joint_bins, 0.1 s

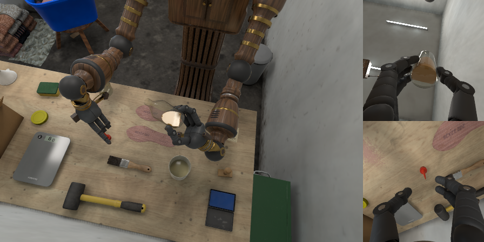R joints 38 15 81 16 -113 -65, 645 -343 141, 10 4 -99, 44 89 8, 50, tips 0 -34 145, 23 33 147, 0 33 147, -23 101 131. L joints 42 -9 43 -51 93 -3, 651 -24 361, -7 -69 72, 99 -11 -1, 50, tips 0 36 145, 23 -17 146, 0 -32 146, -23 -26 146. Torso joints 879. Camera 916 27 936, -42 -4 -91, -20 98 4

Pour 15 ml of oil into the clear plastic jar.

129 127 126 127 129 127 101 128 128 128 128 128 128 128 128 128 128 128 128 130 129 125 129 129 127 71 128 128 128 128 128 128 128 128 128 128 128 128 128
